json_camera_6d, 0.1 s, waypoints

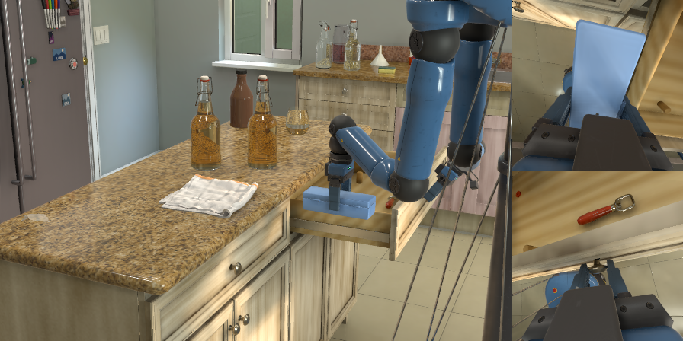R 599 90 2462, -60 75 29, 41 -3 91, 35. L 247 92 2101, 0 96 29, 45 -26 86, 82. Base. Camera 1579, 0 -96 -29
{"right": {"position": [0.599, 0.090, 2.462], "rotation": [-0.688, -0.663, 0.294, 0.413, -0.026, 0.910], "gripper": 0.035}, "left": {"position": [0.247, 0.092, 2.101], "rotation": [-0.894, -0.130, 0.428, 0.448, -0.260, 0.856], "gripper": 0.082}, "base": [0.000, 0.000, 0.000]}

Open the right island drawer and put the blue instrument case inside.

{"right": {"position": [0.617, 0.095, 2.450], "rotation": [-0.707, -0.649, 0.280, 0.375, -0.009, 0.927], "gripper": 0.048}, "left": {"position": [0.247, 0.091, 2.099], "rotation": [-0.891, -0.134, 0.434, 0.454, -0.264, 0.851], "gripper": 0.072}, "base": [0.000, 0.001, 0.000]}
